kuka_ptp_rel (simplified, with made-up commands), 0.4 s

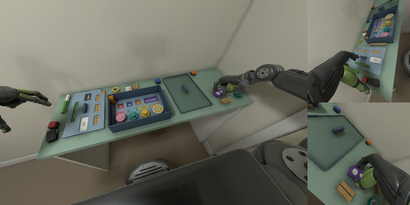R joints 76 99 -86 100 101 -44 -17, 399 -511 820, 0 0 -100, 97 24 0, 33, tips 15 22 124, 24 70 125, 6 70 125, -10 40 63, -21 39 57. L joints 29 72 4 116 98 -91 -11, 380 339 967, 0 0 -100, -72 70 0, 96, tips 15 12 123, 24 -105 124, 6 -106 125, -10 -40 66, -21 -39 60. Torso joints 300. Base. Head -15 52. Camera 93 -21 1262, 60 -16 -79, -27 -96 0

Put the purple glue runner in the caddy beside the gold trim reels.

R: PTP_REL {A1 -0.39, A2 0.46, A3 3.56, A4 3.83, A5 -10.27, A6 -2.02, A7 17.70}
R: GRIP(18.1)
R: SET_ring({ring_x 0.1, ring_y 0.0, ring_z -2.6})
R: SET_little({little_x -0.4, little_y 0.3, little_z -2.4})
